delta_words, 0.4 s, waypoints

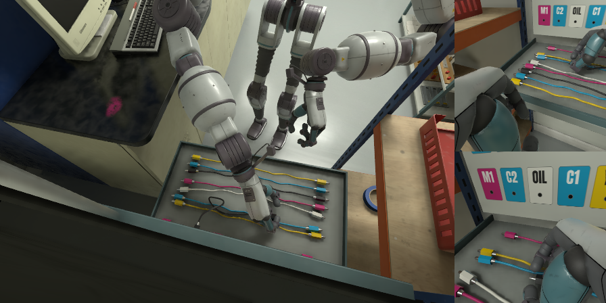R 106 718 157, 58 81 -7, -14 1 -99, 12, tips 24 35 133, 26 81 135, 8 55 93. L 190 696 412, -41 89 -21, -45 1 89, 17, tips 24 -32 133, 25 -84 135, 9 -55 93. Base. Camera 1539, -7 88 46, 100 7 0

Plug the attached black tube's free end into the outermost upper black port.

R left 27 down 2 away 1 cw 4 tipleft 1 close 7t500505500i501495500m500500500 L right 0t500500500i500500500m500500500 B500500500
